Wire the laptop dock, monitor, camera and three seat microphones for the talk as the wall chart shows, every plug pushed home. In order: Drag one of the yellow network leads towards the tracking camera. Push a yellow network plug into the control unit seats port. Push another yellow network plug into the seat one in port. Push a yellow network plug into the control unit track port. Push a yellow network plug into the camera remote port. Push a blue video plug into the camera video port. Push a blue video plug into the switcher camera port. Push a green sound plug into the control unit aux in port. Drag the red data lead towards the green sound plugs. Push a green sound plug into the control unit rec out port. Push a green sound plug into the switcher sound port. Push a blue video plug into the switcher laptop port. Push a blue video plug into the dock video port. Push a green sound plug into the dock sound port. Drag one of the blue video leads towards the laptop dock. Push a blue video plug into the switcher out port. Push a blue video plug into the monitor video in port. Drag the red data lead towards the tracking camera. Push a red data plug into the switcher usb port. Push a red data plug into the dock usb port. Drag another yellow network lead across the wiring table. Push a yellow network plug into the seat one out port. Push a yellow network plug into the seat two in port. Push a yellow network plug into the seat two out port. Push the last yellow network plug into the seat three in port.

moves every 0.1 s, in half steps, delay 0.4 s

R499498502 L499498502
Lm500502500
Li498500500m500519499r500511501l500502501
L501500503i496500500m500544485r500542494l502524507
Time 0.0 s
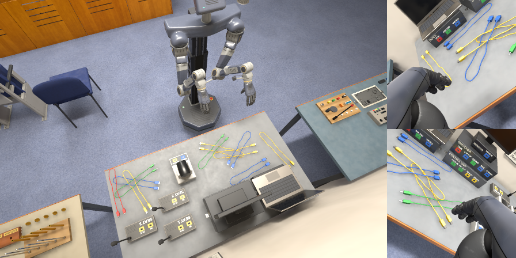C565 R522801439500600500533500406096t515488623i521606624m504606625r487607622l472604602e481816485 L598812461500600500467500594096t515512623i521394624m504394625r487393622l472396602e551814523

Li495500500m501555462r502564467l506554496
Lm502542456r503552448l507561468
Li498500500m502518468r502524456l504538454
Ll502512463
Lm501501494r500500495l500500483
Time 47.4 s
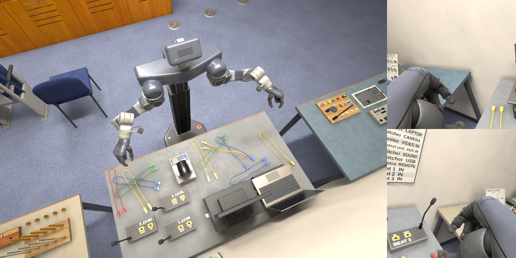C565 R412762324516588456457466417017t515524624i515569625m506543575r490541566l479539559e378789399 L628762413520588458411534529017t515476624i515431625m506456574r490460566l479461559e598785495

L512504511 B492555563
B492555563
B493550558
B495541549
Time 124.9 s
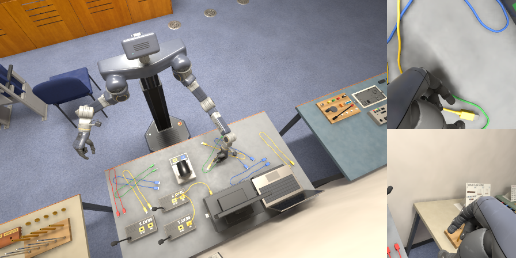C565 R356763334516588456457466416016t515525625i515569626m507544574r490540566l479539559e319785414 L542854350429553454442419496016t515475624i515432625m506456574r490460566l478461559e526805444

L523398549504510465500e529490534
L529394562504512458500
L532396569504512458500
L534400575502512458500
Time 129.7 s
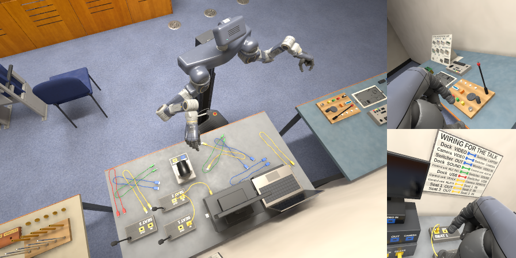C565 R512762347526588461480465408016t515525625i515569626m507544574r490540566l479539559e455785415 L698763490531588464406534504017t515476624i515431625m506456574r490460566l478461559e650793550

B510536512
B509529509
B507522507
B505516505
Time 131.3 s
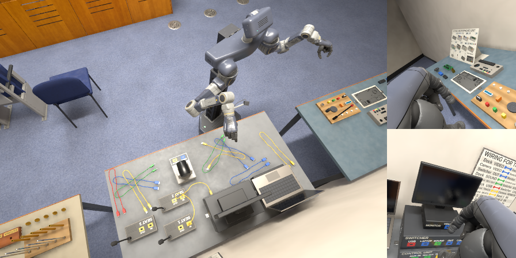C565 R562763360530588464488466407016t515525625i515569626m507544574r490540566l479539559e500785423 L735763519534588467406534496017t515476624i515431625m506456574r490460566l478461559e682793575

R478604494501556496500e530558527
R480606495500558494500e540560528
R481606497497558494500e545560528
R480606498495556493500e547556529
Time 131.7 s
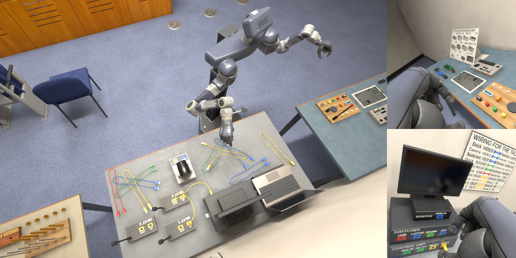C565 R556775357525589462471469409016t515525625i515569626m507544574r490540566l479539559e502793427 L735762519534588467406534496017t515476624i515431625m506456574r490460566l478461559e682793575

R480602498494556492500e548550528
R479600500494556489500e549544523
R479598500494554489500e549538520
R476594503492554488500e546530515
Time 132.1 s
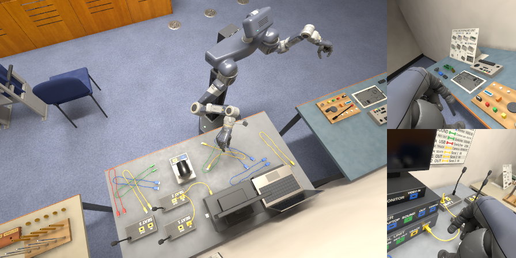C565 R551798355511588454435472430016t515525625i515569626m507544574r490540566l479539559e510807434 L735763519534588467406534496017t515476624i515431625m506456574r490460566l478461559e682793575

R475588504488554486500e543524509
R472584504488554486500e540518504
R469580504488554484500e535512497
R468574503488554484500
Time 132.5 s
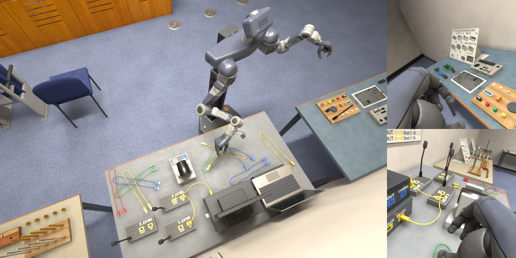C565 R547820354498586448410476463016t515525625i515569626m507544574r490540566l479539559e520817440 L735763519534588467406534496017t515476624i515431625m506456574r490460566l478461559e683793575

R469566504488554484500
R475556501489552485500
R483548495490548488500
R497536489491538492500
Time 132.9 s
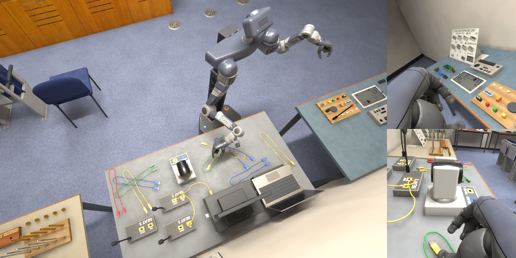C565 R540839355485582445401484504016t515525625i515569626m507544574r490540566l479539559e529821441 L735763519534588467406534496017t515476624i515431625m506456574r490460566l478461559e682793575

R507526490494526495500e530492467
R507512493497512497500e520496483
hold
hold
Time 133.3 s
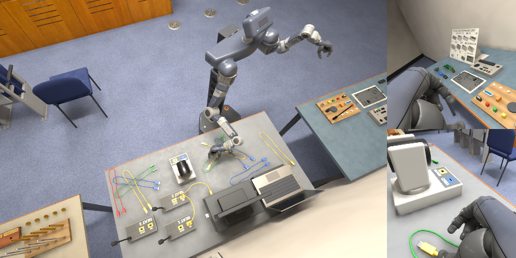C565 R535852355472579446409496542016t515525625i515569626m507544574r490540566l479539559e535821436 L735763519534588467406534496017t515476624i515431625m506456574r490460566l478461559e682793575

hold
R500482503500492500500t500499500i500501500e502508513
R503460503500482500500e501514525
R503444506504470501500e494514533
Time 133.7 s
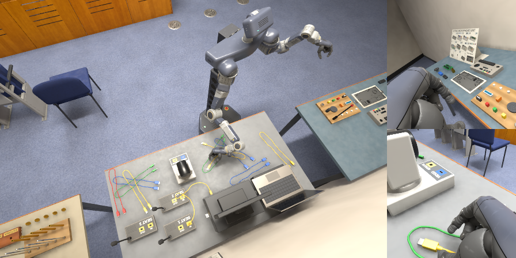C565 R536855353467579448415499553016t515525625i515569626m507544574r490540566l479539559e539820432 L735763519534588467406534496017t515476624i515431625m506456574r490460566l478461559e682793575

R506434505507460504500e486510533
R512424508509452505500e482508532
R516414509510448507500e480504525
R517408508510446509500e480500517
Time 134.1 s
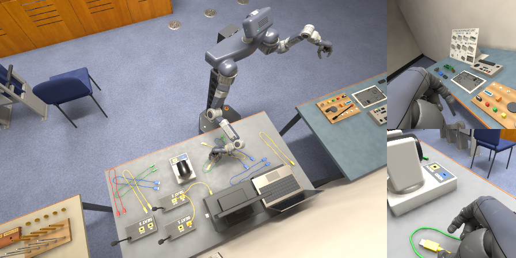C565 R536851353471579446412500547017t515524625i515569626m507544574r490540566l479539559e539821435 L735763519534588467406534496017t515476624i515431625m506456574r490460566l478461559e682793575

R520406508509446511500e476494505
R523404507506446511500e473490491
R524400509506446511500e469482480
R524400509506446514500e466474466
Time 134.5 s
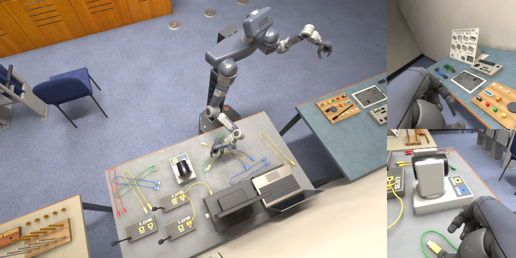C565 R540835354487582444401494515018t515524625i515570626m507544574r490540566l479539559e535823441 L735763519534588467406534496017t515476624i515431625m506456574r490460566l478461559e682793575

R524398509503446514500e463466458
R526400507503446514500e462460449
R527400509502444513500e463450445
R527402509501444514500e458440445
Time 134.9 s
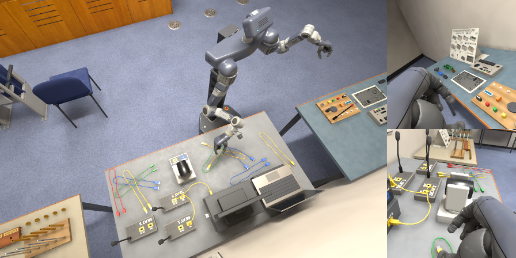C565 R546814356503584446404487474018t515524625i515570626m507544574r490540566l479539559e530821440 L735763519534588467406534496017t515476624i515431625m506456574r490460566l478461559e682793575

R526402507499446513500e456432447
R526408507498446511500e465436455
R526414507496446513500e473444464
R523424507495448512500e478454474
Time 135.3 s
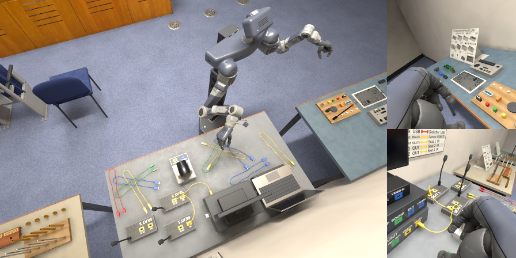C565 R552792358515587452425479438018t515524625i515570626m507544574r490540566l479539559e521812429 L735763519534588467406534496017t515476624i515431625m506456574r490460566l478461559e682793575

R519438506493452510500e482464484
R512460505495462506500
R506478503496474504500
R501490501499488501500
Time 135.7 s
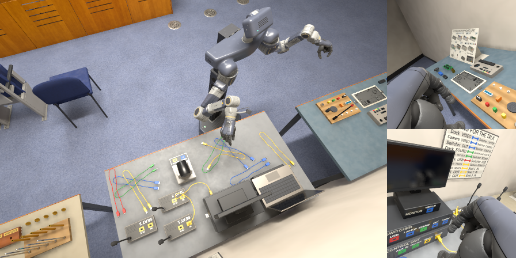C565 R558772360523588459458471414018t515524625i515570626m507544574r490540566l479539559e514798419 L735763519534588467406534496017t515476624i515431625m506456574r490460566l478461559e682793575

hold
hold
hold
R495498506501506496500t500501500i500499500
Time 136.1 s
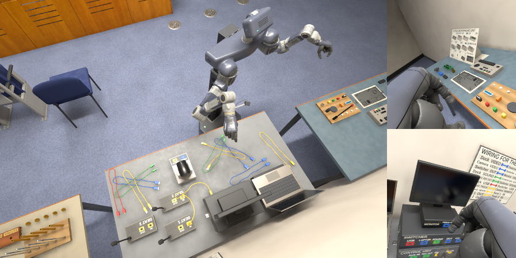C565 R562762360529588463486466407018t515524625i515570626m507544574r490540566l479539559e511793417 L735763519534588467406534496017t515476624i515431625m506456574r490460566l478461559e683793575

R493498510502512491500
R493506510504518490500
R493518507505522491500
R492532506504526490500
